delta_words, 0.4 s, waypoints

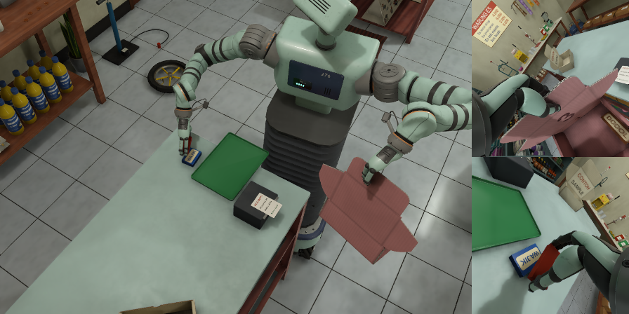R -165 1312 1025, 0 100 -1, -12 0 -99, 75, tips 13 -5 105, 18 83 106, 3 83 105. L 370 983 658, -7 100 -6, 75 9 66, 0, tips 14 -32 105, 19 -43 105, 4 -43 104. Base. Camera 2180, 1 80 59, 100 -2 0

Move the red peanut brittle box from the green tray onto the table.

R left 34 down 4 away 40 cw 17 close 15t500511502i500493501m500495500 L up 1t501482492i497510496m500506497 B500500500
